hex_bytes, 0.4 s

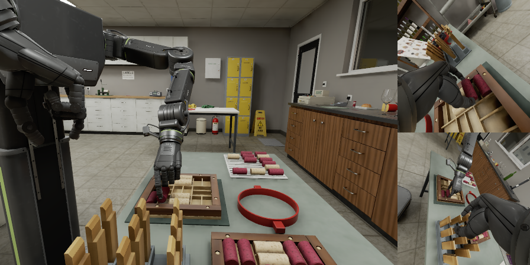R -182 59 253, 0 100 0, 64 -1 77, 15, tips 12 20 104, 13 60 105, 5 36 62, -9 34 55, -18 32 50. L -86 248 469, 0 100 0, 2 0 100, 29, tips 12 -11 105, 13 -67 105, 6 -38 52, -9 -36 47, -18 -36 43. Base. Camera 301, 0 21 98, 100 -2 0

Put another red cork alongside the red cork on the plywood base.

800800800800800800CEF8008008008008008008008008008008008008008008008038058368008008009D57F38CE8197E173881C800800800800800800800800800800800800
